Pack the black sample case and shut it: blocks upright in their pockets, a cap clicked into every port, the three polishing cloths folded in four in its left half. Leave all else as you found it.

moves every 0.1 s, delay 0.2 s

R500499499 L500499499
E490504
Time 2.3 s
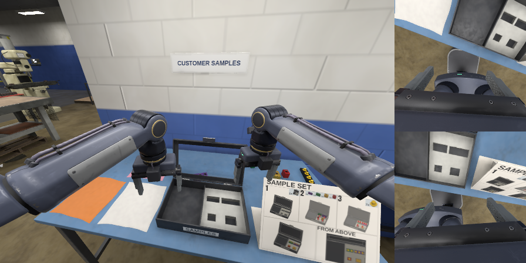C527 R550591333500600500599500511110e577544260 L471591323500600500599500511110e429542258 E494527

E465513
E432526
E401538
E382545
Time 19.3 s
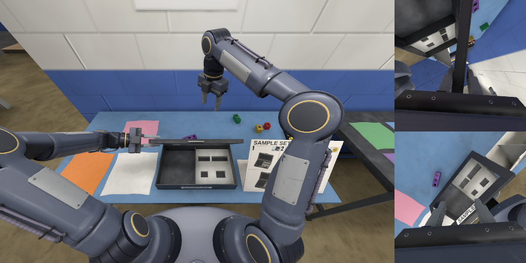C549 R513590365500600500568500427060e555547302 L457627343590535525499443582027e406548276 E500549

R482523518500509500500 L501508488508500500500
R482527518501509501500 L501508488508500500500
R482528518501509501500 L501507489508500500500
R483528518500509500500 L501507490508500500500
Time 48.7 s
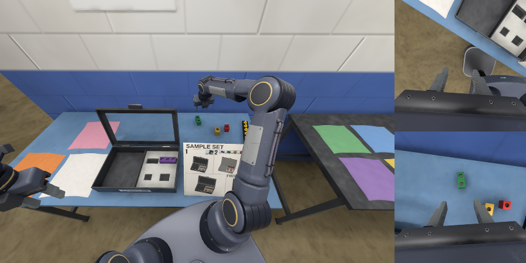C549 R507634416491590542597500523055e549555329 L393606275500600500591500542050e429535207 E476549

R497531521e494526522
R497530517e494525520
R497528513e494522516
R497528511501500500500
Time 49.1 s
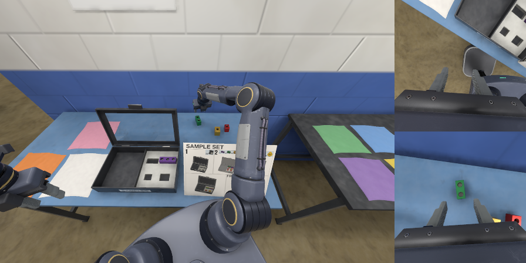C549 R506649426490590543597500523055e546565339 L393606275500600500591500542050e429535207 E476549

R497527511
R498522509
R499518507
R499513505
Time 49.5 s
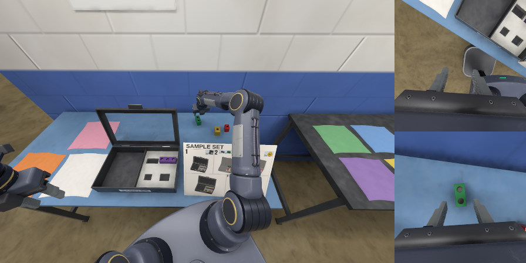C549 R504661432490589544597500523055e543574344 L393606275500600500591500542050e429535207 E476549

R499508503
hold
R500500499
hold
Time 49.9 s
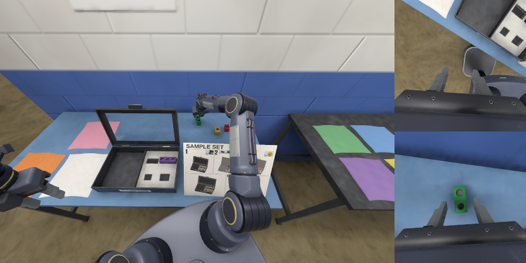C549 R504666434490589544597500523055e542577346 L393606275500600500591500542050e429535206 E476549

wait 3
R500499499
hold
hold
R500502500500500500495
R499506501
R499511503500499500500
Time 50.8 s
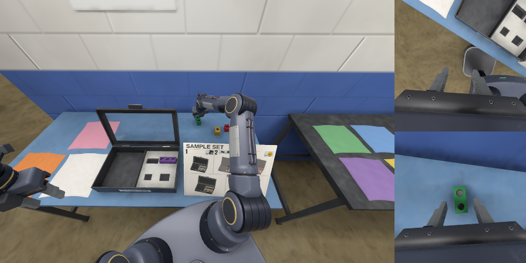C549 R504667434490589544597500523055e542578346 L393606275500600500591500542050e429535207 E476549

R499514505
R499517505500499500500
R498516504501499500500
R499513503
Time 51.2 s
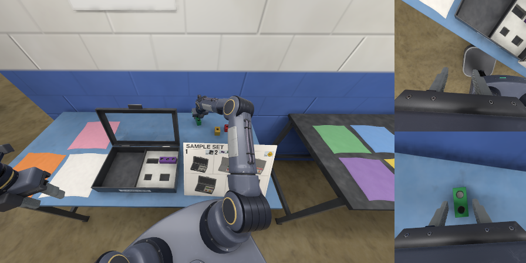C549 R503673436489589544597500524050e540583349 L393606275500600500591500542050e429535207 E476549

R500511502
R500508501
R500504500
hold
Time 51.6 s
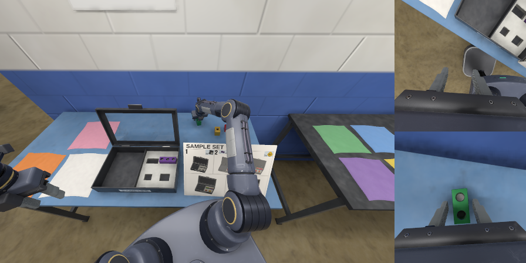C549 R503678437489589544597500524050e539587350 L393606275500600500591500542050e429535207 E476549

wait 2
R501499499500500500460
R500499499500500500460
R500499499500500500460
hold
R501499499500500500464
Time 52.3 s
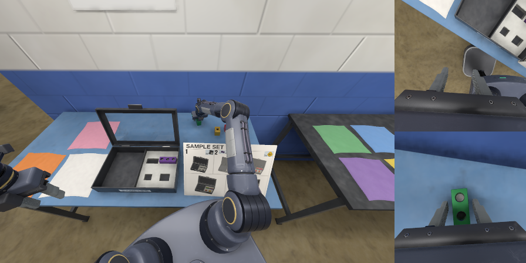C549 R503679437489589544597500524043e539587350 L393606275500600500591500542050e429535207 E476549

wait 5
R500497499
R500493499
R500486499
R500480498
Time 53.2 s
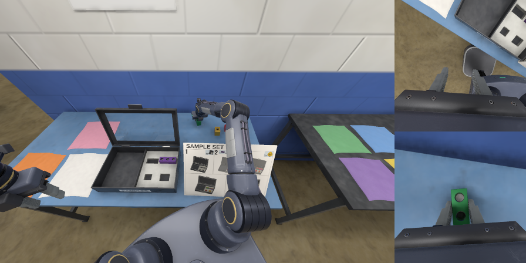C549 R503679437489589544597500524032e539587350 L393606275500600500591500542050e429535206 E476549

R501473495
R502467492
R503463487
R504460484
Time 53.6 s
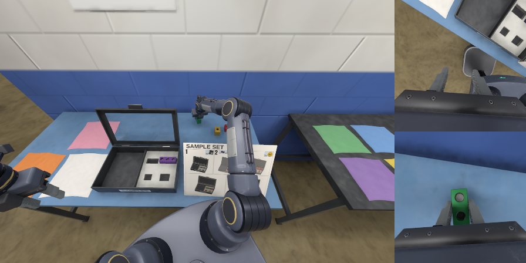C549 R503670436489589544597500524032e541579347 L393606275500600500591500542050e429535206 E476549

R506457481e515470482
R507457478e516471480
R506457476500499500500e513470477
R503457473500498500500
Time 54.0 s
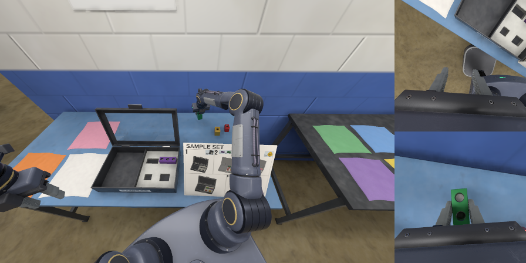C549 R505652429489589544597500524032e547566339 L393606275500600500591500542050e429535207 E476549

R502460470500497500500
R501463467500496500500
R499465465499495500500
R497466462499494500500
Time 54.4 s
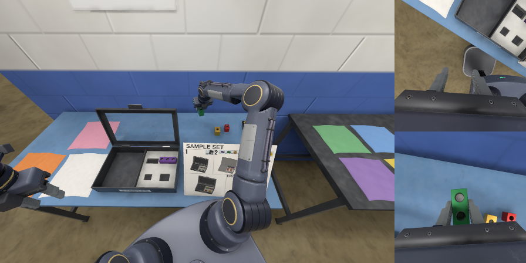C549 R507635417488589544596500528032e552553327 L393606275500600500591500542050e429535207 E476549

R496468461500494500500
R495468460500494501500
R495468461500494500500
R495469461500493500500
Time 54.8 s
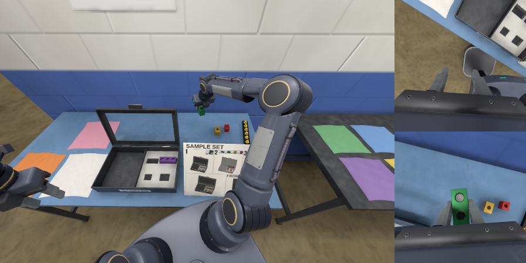C549 R505621401484589543594500535032e557543312 L393606275500600500591500542050e429535207 E476549

R491474463500491500500
R486479464499490500500
R480485466499488500500
R475490468500486500500
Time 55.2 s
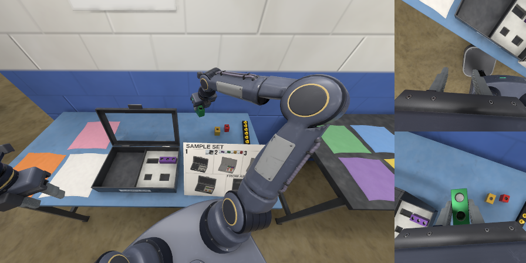C549 R502609385479589541589500546032e560538300 L393606275500600500591500542050e429535207 E476549

R471495469500484500500
R467498469500483501500
R466501471500483501500
R465501471500482500500
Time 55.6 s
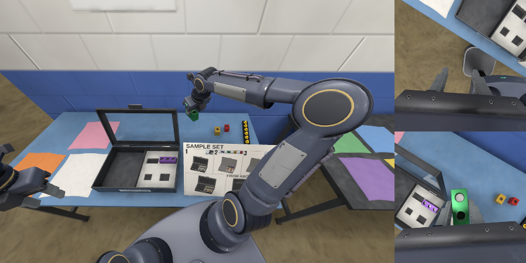C549 R491606372471589535577500564032e561537296 L393606276500600500591500542050e429535207 E476549

R466501471500482500500
R467502471500483500500
R467505473500484500500
R467509475500483501500
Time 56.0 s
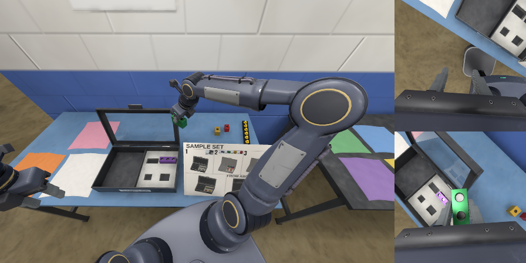C549 R476607360463589526558500582032e558538300 L393606275500600500591500542050e429535207 E476549

R469516480500484501500
R469522484500485500500e485510528
R469528488500486500500e481514533
R471532492500487501500
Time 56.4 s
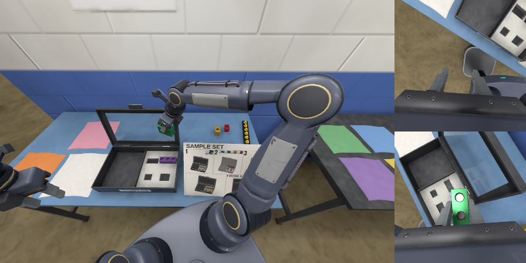C549 R461613350458589516536500593032e552541309 L393606275500600500591500542050e429535207 E476549

R471536493500487501500
R472537494501487500500
R474537495501489500500
R476536496500491501500
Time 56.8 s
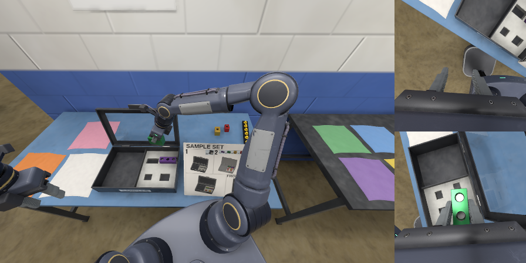C549 R446630347455589506514500599032e542548323 L393606275500600500591500542050e429535207 E476549

R480534498500493501500
R485533500500495500500
R489530502
R491529502
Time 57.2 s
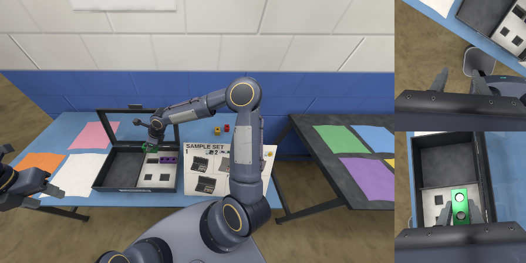C549 R438644346455589501503500600032e532557332 L393606275500600500591500542050e429535207 E476549

R493524503
R495518502
R497512501
R499508500
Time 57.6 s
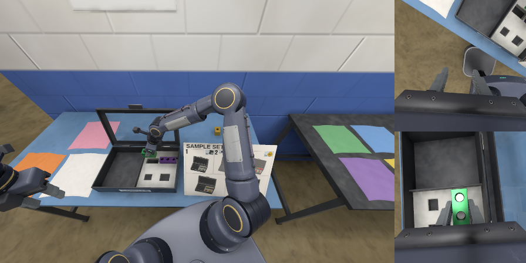C549 R433656347455589501502500600032e525563336 L393606275500600500591500542050e429535207 E476549

hold
hold
R501498500
hold
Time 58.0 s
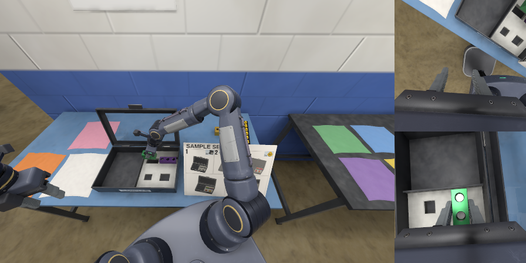C549 R433660347455589501502500600032e524564336 L393606275500600500591500542050e429535207 E476549

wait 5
R502500499
R502502499
R501505499
R501507499
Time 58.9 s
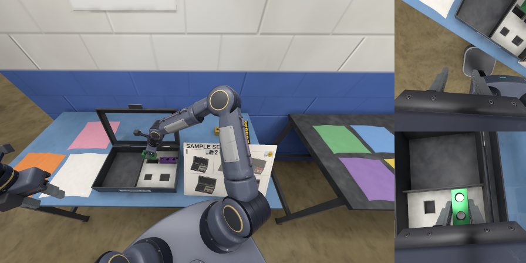C549 R433660347455589501502500600032e523564337 L393606275500600500591500542050e429535207 E476549

R501509499
R501510499
R501510499
R501510499
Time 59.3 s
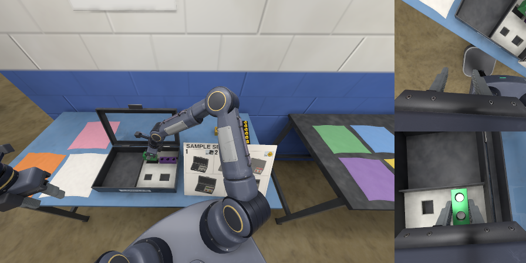C549 R433665347455589501502500600032e522566337 L393606275500600500591500542050e429535207 E476549

R501509499
R501508499
R501505499
R501502499
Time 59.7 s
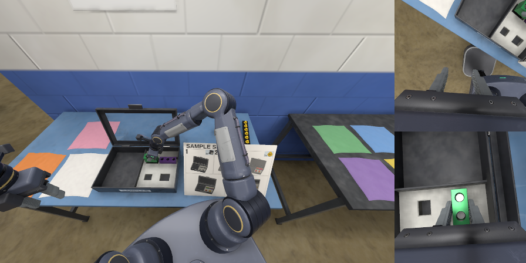C549 R433669347455589501502500600032e520568338 L393606275500600500591500542050e429535207 E476549

R501500499
hold
R501499499
hold
hold
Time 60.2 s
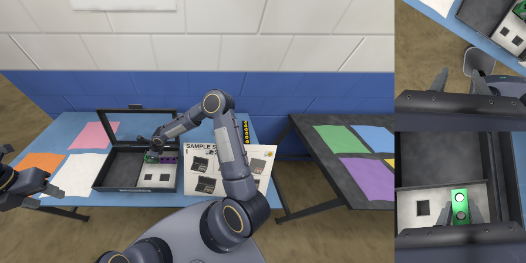C549 R433670347455589501502500600032e519568338 L393606275500600500591500542050e429535207 E476549

R501500499
hold
R501502500
R501503500
R501503500
R501503499
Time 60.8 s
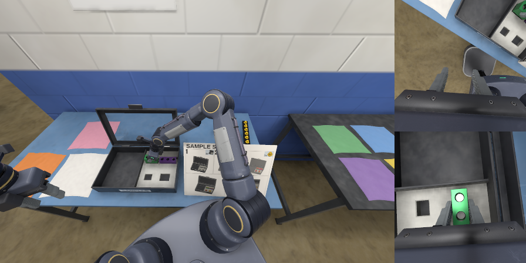C549 R433672347455589501502500600032e519569339 L393606275500600500591500542050e429535207 E476549

R501503499
R501503499
R501502499
R501503499
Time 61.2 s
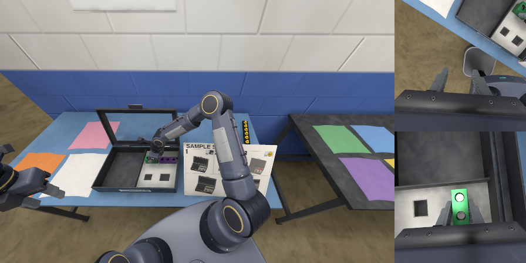C549 R433674347455589501502500600032e518570339 L393606275500600500591500542050e429535207 E476549

R501503499
R501503499
R501503499
R501503499
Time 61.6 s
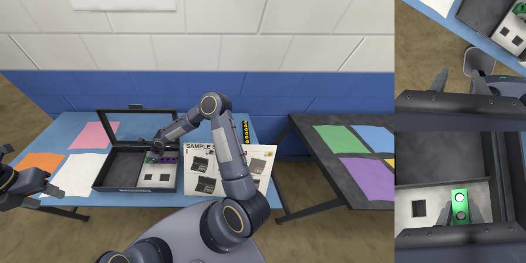C549 R433676347455589501502500600032e517571339 L393606275500600500591500542050e429535207 E476549

R501503499
R501503499
R501499499
hold
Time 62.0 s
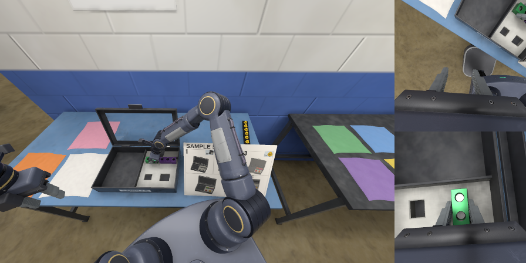C549 R432677347455589501502500600032e516571340 L393606275500600500591500542050e429535207 E476549

hold
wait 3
R501499499500500500515
hold
hold
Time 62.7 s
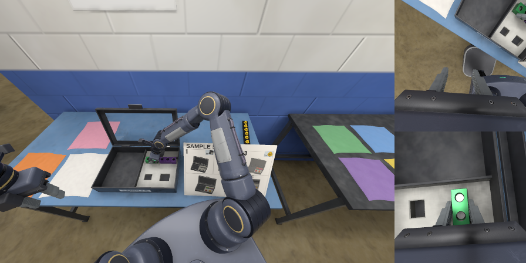C549 R433677347455589501502500600032e516571339 L393606275500600500591500542050e429535207 E476549

hold
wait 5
R500498499
R500495499
R501490500
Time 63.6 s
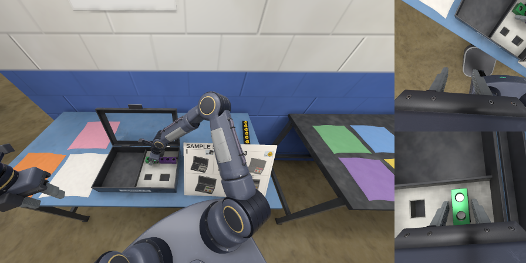C549 R433677347455589501502500600047e516571339 L393606275500600500591500542050e429535207 E476549

R501486500
R502481499500500499500
R502473498500500498523
R502467498500500496500
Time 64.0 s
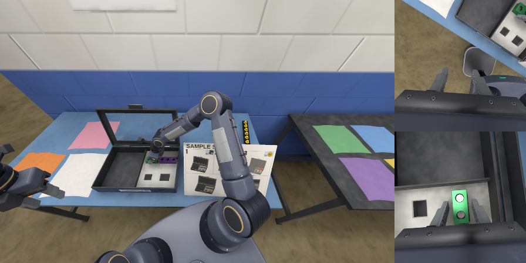C549 R432672347455589501502500600047e519568338 L393606275500600500591500542050e429535207 E476549

R503464498500500494500
R504459498500499491500
R506456497499499488500
R509456497499500487500
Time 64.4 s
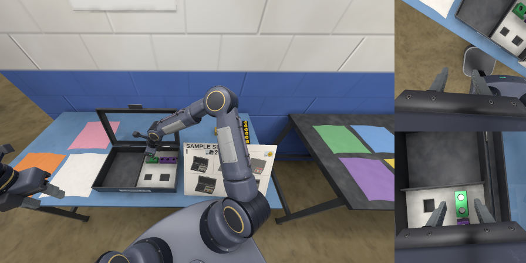C549 R434658347462592501502500600070e522561333 L393606275500600500591500542050e429535207 E476549

R513455498500500488500
R519458500500500489500
R524460501500500490500
R529463503500500492500
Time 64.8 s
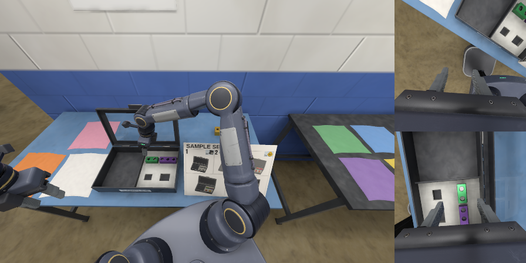C549 R438638346478598501501500600070e523554327 L393606275500600500591500542050e429535207 E476549

R534466505500500494500
R538466506500500494500
R539466505500500494500
R538468506500500495500
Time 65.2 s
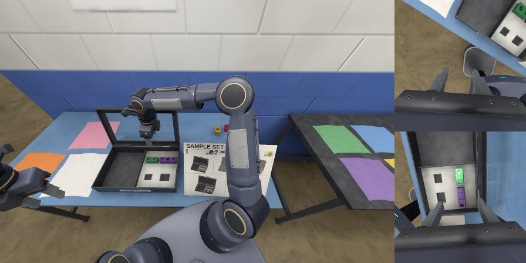C549 R451623348489599500501500600070e531547321 L393606275500600500591500542050e429535207 E476549

R538470507499500495500
R539476510499500496500
R539483514500500497500e521497494
R540490518500500497500
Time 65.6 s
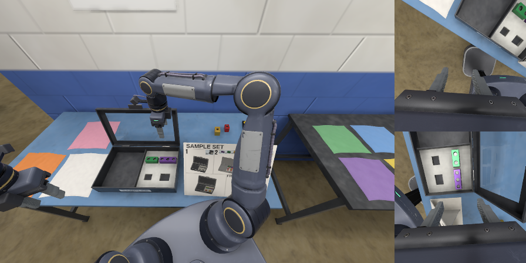C549 R467609351496600500501500600070e540543316 L393606275500600500591500542050e429535207 E476549

R539497521
R539502524
R539505525
R541507527
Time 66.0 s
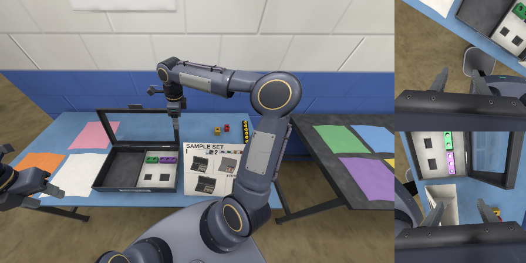C549 R483606359499600500501500600070e548543314 L393606275500600500591500542050e429535207 E476549

R541508527
R540507527
R540507527
R539509527
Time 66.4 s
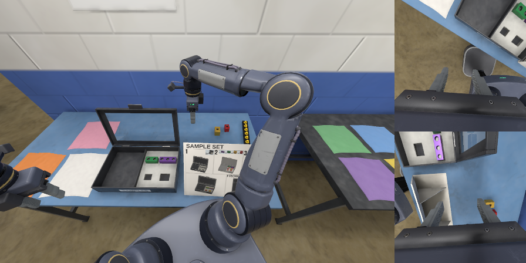C549 R501609371499600499501501600070e554544314 L393606275500600500591500542050e429535207 E476549

R537511527
R534515526
R530520524
R526526524
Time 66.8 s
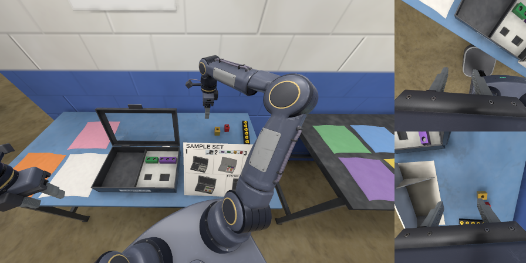C549 R517614383499600499501501600070e558547317 L393606275500600500591500542050e429535207 E476549

R523531524
R520535523
R518537523
R517538522
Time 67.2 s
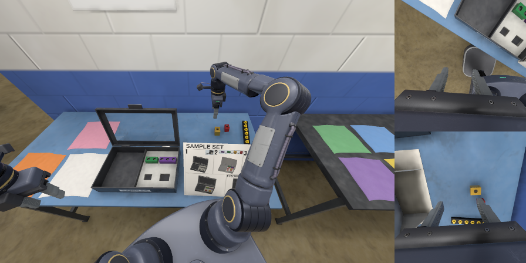C549 R529628395500600499501501600070e559553325 L393606275500600500591500542050e429535207 E476549

R516538521
R514537518e505524519
R511536514
R508534509
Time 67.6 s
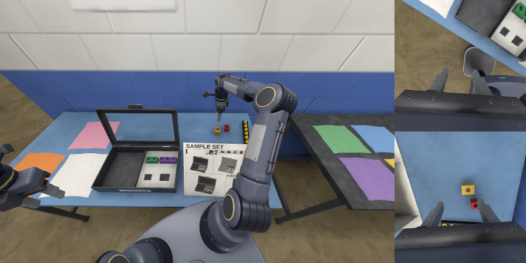C549 R535643404500600499501501600070e560563334 L393606275500600500591500542050e429535207 E476549

R505532506
R502528503
R501523500
R501516499
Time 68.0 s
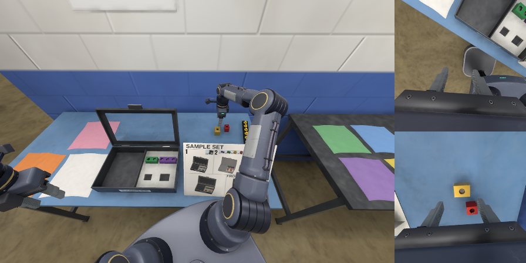C549 R538658408500600499501501600070e561571339 L393606275500600500591500542050e429535207 E476549

R501511499
R500505499
hold
hold
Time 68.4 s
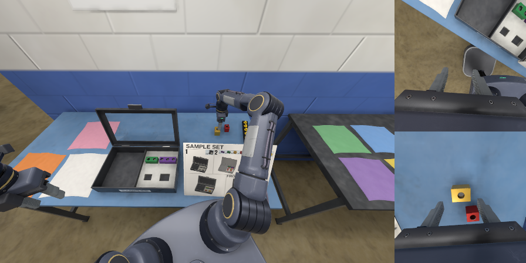C549 R538665408500600499501501600070e561573340 L393606275500600500591500542050e429535207 E476549

hold
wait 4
R499501499501501500496
R499505499
R500510500500501500500
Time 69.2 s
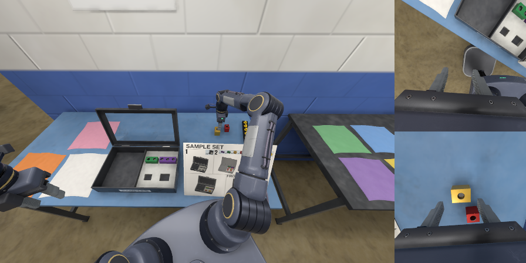C549 R538665408500600500502500600070e561573340 L393606275500600500591500542050e429535207 E476549

R500514500
R500516500500501500500
R500516500500502500500
R500515499
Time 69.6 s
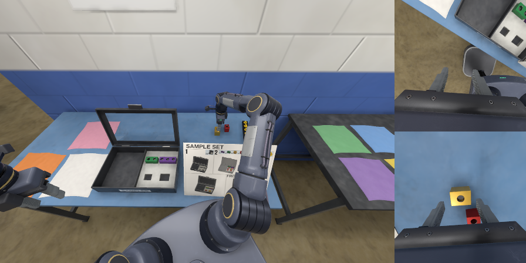C549 R538670408500600500503500600066e560576342 L393606275500600500591500542050e429535207 E476549

R499513500
R499511499
R500509499
R500506499
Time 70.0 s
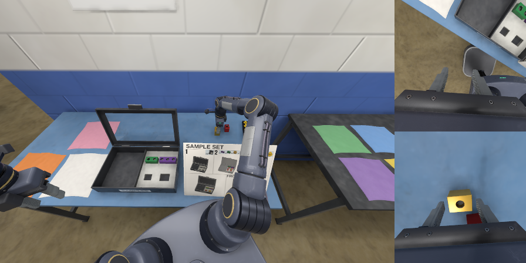C549 R538677409500600500504500600066e560580344 L393606275500600500591500542050e429535207 E476549

R500504499
hold
hold
hold
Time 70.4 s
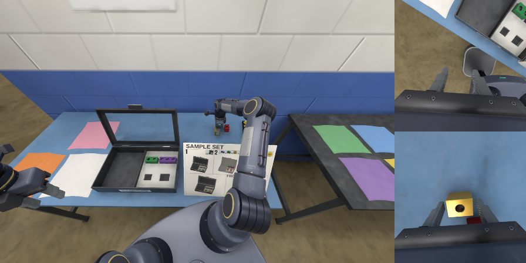C549 R538680409500600500504500600066e560581345 L393606275500600500591500542050e429535207 E476549

R500499499500500500460
R500499499500500500460
R500499499500500500460
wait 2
R500499499501500500460
R500499499500500500490
